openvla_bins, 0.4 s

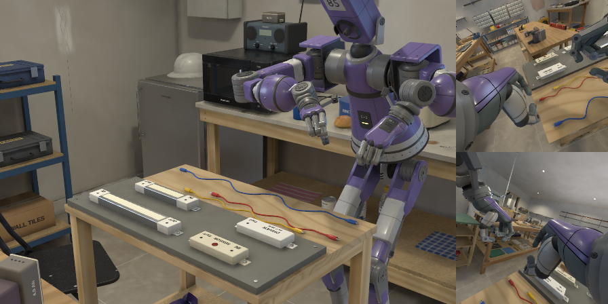R 267 -24 1583, 22 91 -34, -21 -30 -93, 12, tips 17 28 107, 18 66 107, 7 44 75, -10 40 67. L 359 32 1516, -19 85 48, 70 -22 68, 12, tips 17 -28 106, 18 -66 108, 6 -43 74, -10 -40 66. Base. Camera 689, -1 -95 -31

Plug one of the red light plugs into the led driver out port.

126 162 153 185 196 94 32 128 128 128 128 128 128 128 128 128 128 128 128 128 128 128 128 128 128 31 128 128 128 128 128 128 128 128 128 128 128 128 128 128 128
